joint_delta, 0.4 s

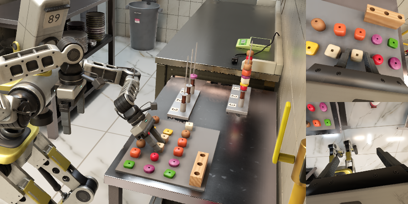R joints 7 129 27 114 -40 99 -144, 279 -292 276, 0 0 -100, 0 -100 0, 110. L joints 75 18 -83 107 -146 85 77, 508 -18 36, 69 -13 -71, -18 -98 0, 42. Torso joints 237. Base. Camera 603 -1158 812, -10 88 -46, 99 14 5

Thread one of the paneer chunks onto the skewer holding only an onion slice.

R500500500501500500500500 L503501485499498490510500 B500500500
